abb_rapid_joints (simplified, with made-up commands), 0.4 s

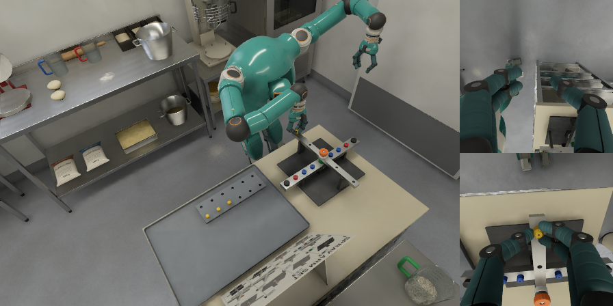R joints 89 60 -63 129 98 -90 7, 335 -115 129, 0 7 -100, 15 99 7, 5, tips 0 -11 145, 12 11 146, -12 10 146. L joints 75 103 -45 120 -68 97 33, 340 369 220, 1 0 -100, 99 -14 1, 40, tips 0 29 146, 12 -29 146, -12 -28 146. Torso joints 475. Base. Camera 892 -880 1099, -53 36 -76, 65 75 -10
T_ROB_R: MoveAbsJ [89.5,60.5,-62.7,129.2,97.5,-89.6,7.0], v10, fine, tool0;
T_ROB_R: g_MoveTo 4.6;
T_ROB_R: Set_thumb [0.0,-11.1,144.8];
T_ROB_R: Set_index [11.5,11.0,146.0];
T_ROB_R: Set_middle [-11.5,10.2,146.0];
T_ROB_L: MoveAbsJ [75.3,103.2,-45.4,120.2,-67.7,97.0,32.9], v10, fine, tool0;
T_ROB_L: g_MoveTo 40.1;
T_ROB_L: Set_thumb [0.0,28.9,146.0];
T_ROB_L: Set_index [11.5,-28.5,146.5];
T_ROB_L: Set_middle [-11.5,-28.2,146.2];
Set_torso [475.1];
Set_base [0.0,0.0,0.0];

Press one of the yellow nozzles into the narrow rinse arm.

T_ROB_R: MoveAbsJ [88.5,60.2,-63.5,129.4,96.1,-89.1,7.1], v20, fine, tool0;
T_ROB_R: g_MoveTo 0.0;
T_ROB_R: Set_thumb [0.0,-0.7,140.3];
T_ROB_R: Set_index [11.5,1.0,141.9];
T_ROB_R: Set_middle [-11.5,2.2,143.0];
T_ROB_L: MoveAbsJ [75.4,103.1,-45.3,120.1,-67.7,97.1,32.9], v10, fine, tool0;
T_ROB_L: g_MoveTo 40.3;
T_ROB_L: Set_thumb [0.0,29.0,146.0];
T_ROB_L: Set_index [11.5,-29.0,146.7];
T_ROB_L: Set_middle [-11.5,-28.7,146.9];
Set_base [0.0,-0.2,0.0];
